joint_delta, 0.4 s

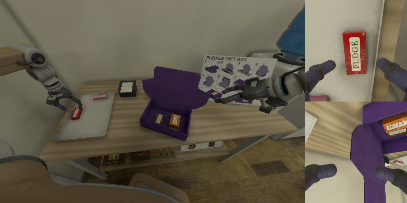R joints 117 43 -108 103 -39 13 11, 505 -131 226, 37 60 -71, -86 52 0, 50, tips 0 -34 132, 0 33 132. L joints 127 74 -135 77 -81 11 30, 320 605 65, -1 1 -100, -50 87 1, 61, tips 0 39 146, 0 -38 146. Torso joints 426. Base. Head 19 45. Camera 105 29 517, 66 23 -71, 33 -94 0

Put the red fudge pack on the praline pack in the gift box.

Ri500501500 L416496501494588500520487t500494500i500508500 E499500
